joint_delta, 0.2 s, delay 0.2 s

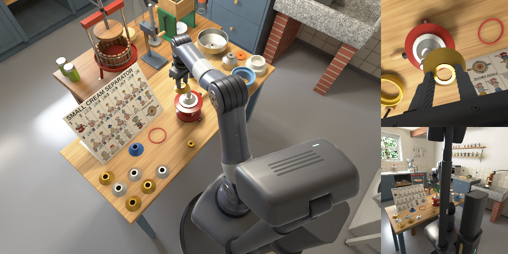R joints 24 35 64 1 81 -24, 532 -207 266, 1 1 -100, 1 100 1, 33. Torso joints 481. Base. Camera 17 348 1155, 33 -39 -86, -76 -65 1

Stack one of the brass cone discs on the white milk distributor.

R542524470498507459488 B500500500
